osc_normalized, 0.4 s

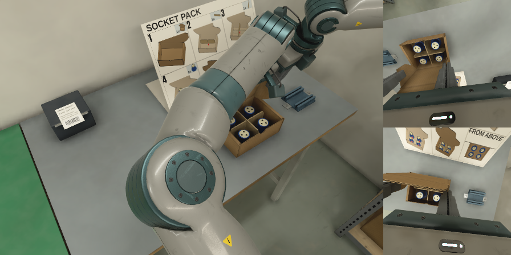R 671 -195 158, 27 0 -96, 4 -100 1, 2. L 671 -38 159, 27 0 -96, 3 100 1, 2. Base. Camera 313 335 694, 52 -36 -78, -56 -83 0

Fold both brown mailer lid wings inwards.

[-0.134, 0.003, -0.128, 0.007, -0.435, -0.032, 1.00, -0.136, -0.002, -0.127, -0.007, -0.435, 0.022, 0.99, 0.000, 0.000, 0.000]
